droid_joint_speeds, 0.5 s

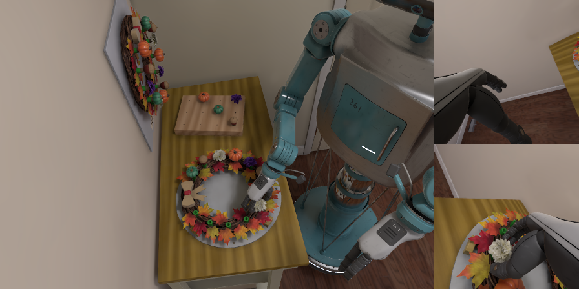R joints 18 13 -43 105 -6 -80 45, 439 -83 79, 0 0 -100, 100 0 0, 51, tips 15 14 124, 21 80 126, 4 80 126. L joints 120 67 -109 134 66 -73 72, 421 250 357, 0 0 -100, -100 0 0, 96, tips 15 12 123, 21 -106 124, 4 -106 125. Torso joints 404. Base. Camera 743 291 1046, -27 -55 -79, -83 55 -10

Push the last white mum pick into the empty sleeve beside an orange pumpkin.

[0.04, 0.01, 0.06, 0.19, 0.04, -0.22, -0.04, 0.40, 0.000, -0.005, 0.000, 0.000, 0.008, 0.000, 0.000, 0.004, 0.000, 0.00, 0.00, 0.00, 0.00, 0.00, 0.00, 0.00, 0.00, 0.000, 0.000, 0.000, 0.000, 0.000, 0.000, 0.000, 0.000, 0.000, 0.000, 0.000, 0.000, 0.000]
